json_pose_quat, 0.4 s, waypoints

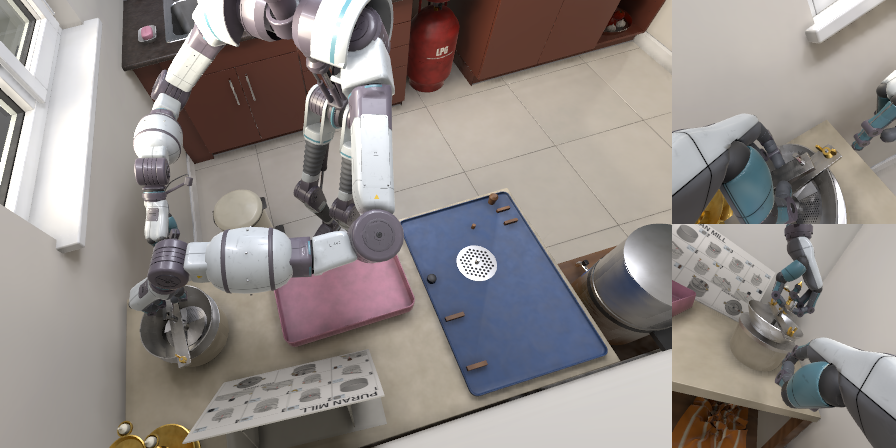R 656 -118 102, 22 14 -97, 83 50 26, 0, tips 45 96 117, 40 136 150, 8 50 80. L 784 57 189, -2 1 -100, -79 62 2, 10, tips 24 -36 133, 27 -76 135, 9 -56 79. Base. Camera 752 675 1113, -37 -35 -86, -56 83 -9
{"right": {"position": [0.656, -0.118, 0.102], "rotation": [0.062, 0.486, 0.864, 0.114], "gripper": 0.000, "thumb": [0.045, 0.096, 0.117], "index": [0.040, 0.136, 0.150], "middle": [0.008, 0.050, 0.080]}, "left": {"position": [0.784, 0.057, 0.189], "rotation": [0.009, 0.439, -0.899, -0.008], "gripper": 0.010, "thumb": [0.024, -0.036, 0.133], "index": [0.027, -0.076, 0.135], "middle": [0.009, -0.056, 0.079]}, "base": [0.000, 0.000, 0.000]}

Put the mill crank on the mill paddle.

{"right": {"index": [0.040, 0.136, 0.149]}, "left": {"position": [0.784, 0.059, 0.169], "rotation": [0.007, 0.440, -0.898, -0.004], "gripper": 0.000, "thumb": [0.025, -0.045, 0.129], "index": [0.029, -0.067, 0.131], "middle": [0.009, -0.055, 0.080]}}
